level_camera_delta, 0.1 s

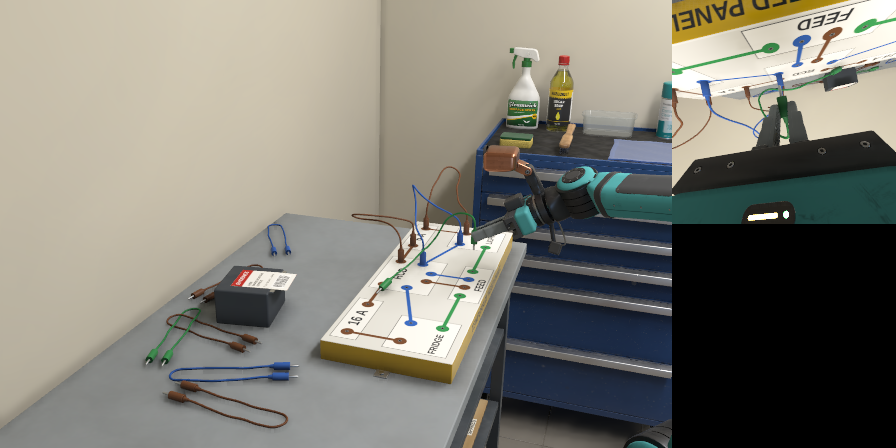R 293 574 1447, -83 48 27, -31 0 -95, 12. Base. Camera 703, 0 35 94, 100 1 0

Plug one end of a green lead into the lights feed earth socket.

R501518501500500499488 B500500500
